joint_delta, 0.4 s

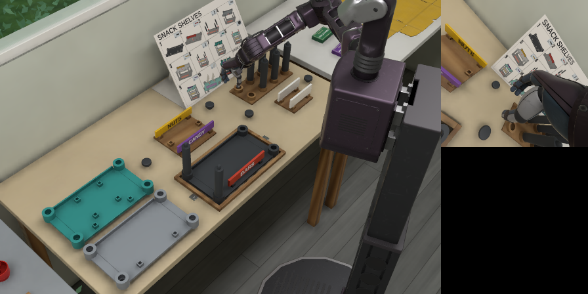R joints 85 62 -115 99 42 -52 79, 510 -330 163, -8 -5 -100, 95 -32 -6, 40, tips 12 13 104, 20 66 106, 6 66 105, -9 33 55, -18 33 50. Torso joints 793. Base. Camera -23 1121 1405, 26 -65 -71, -93 -38 1

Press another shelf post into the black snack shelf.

R561652426408528539595499t500500500i500500500r500500500l500500500 B500500500
